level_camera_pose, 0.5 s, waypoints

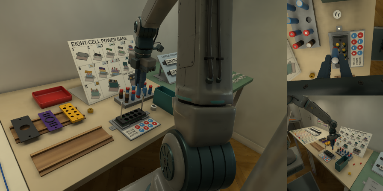R 21 323 689, 0 100 1, 69 0 -73, 17. Camera 1282, 6 48 88, 99 -12 0
R505581422500600501569500427017

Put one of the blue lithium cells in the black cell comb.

R505583419501600500569500427000
